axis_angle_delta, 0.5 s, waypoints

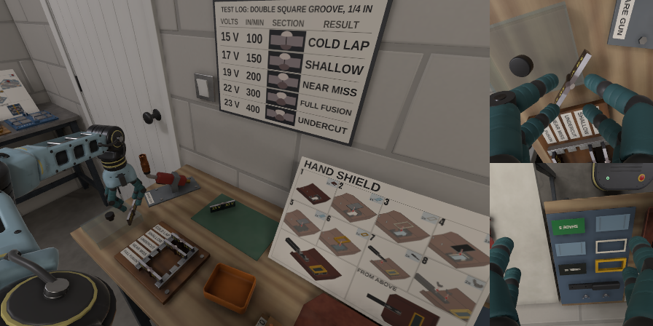R 275 -385 1116, 0 0 -100, 0 100 0, 112, tips 19 -66 131, 19 66 131, -19 66 131, -19 -66 131. L 305 684 913, 0 0 -100, 98 -22 0, 25, tips 19 20 131, 19 -21 131, -19 -21 131, -19 21 131. Base. Head 40 33. Camera 119 58 1409, 64 54 -55, 64 -77 0

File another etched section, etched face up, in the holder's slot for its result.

right position: 0.0 0.0 0.0; rotation: 0.69 -0.73 -0.03 0.1
left position: -0.3 0.1 -1.0; rotation: 0.00 0.00 -1.00 28.5; gripper: 2.0; thumb: 0.0 -0.2 0.0; index: 0.0 0.3 0.0; middle: 0.0 0.2 0.0; ring: 0.0 -0.3 0.0
